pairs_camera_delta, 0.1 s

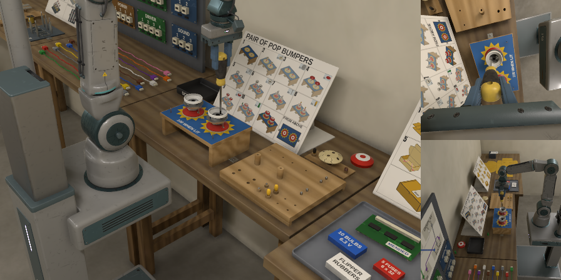R 31 -224 1405, -1 82 57, -84 30 -45, 31. Base. Camera 821, 1 -85 -53

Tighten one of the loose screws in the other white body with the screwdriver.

position x=+0 y=+2 z=+1 rotation rx=+0.0 ry=+24.8 rz=+15.9 grip=-9 | base forward=+0 left=+0 turn_left=+0.0
